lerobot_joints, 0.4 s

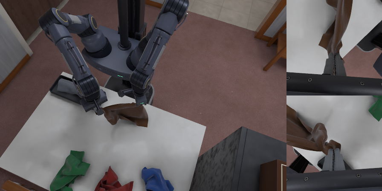R joints -27 52 19 71 -31 75 -2, 481 82 1012, 0 0 -100, 82 -58 0, 3. L joints -26 9 -29 119 -20 53 -45, 361 254 993, 1 0 -100, -82 -57 -1, 2. Torso joints 529. Base. Camera 799 403 1940, -45 -13 -88, -36 93 5
{"right_j1.pos": -26.5, "right_j2.pos": 51.9, "right_j3.pos": 19.4, "right_j4.pos": 71.3, "right_j5.pos": -31.4, "right_j6.pos": 74.9, "right_j7.pos": -1.5, "right_grip.pos": 2, "left_j1.pos": -26.0, "left_j2.pos": 9.2, "left_j3.pos": -28.6, "left_j4.pos": 118.9, "left_j5.pos": -19.8, "left_j6.pos": 53.4, "left_j7.pos": -45.3, "left_grip.pos": 2, "t1.pos": 528.6, "forward.pos": 0.0, "left.pos": 0.0, "turn_left.pos": 0.0}

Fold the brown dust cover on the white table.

{"right_j1.pos": -27.1, "right_j2.pos": 45.6, "right_j3.pos": 23.9, "right_j4.pos": 75.7, "right_j5.pos": -31.3, "right_j6.pos": 79.1, "right_j7.pos": -12.8, "right_grip.pos": 0, "left_j1.pos": -24.3, "left_j2.pos": 4.2, "left_j3.pos": -27.1, "left_j4.pos": 111.3, "left_j5.pos": -19.9, "left_j6.pos": 65.0, "left_j7.pos": -64.7, "left_grip.pos": 0, "t1.pos": 528.6, "forward.pos": 0.0, "left.pos": 0.1, "turn_left.pos": 0.0}
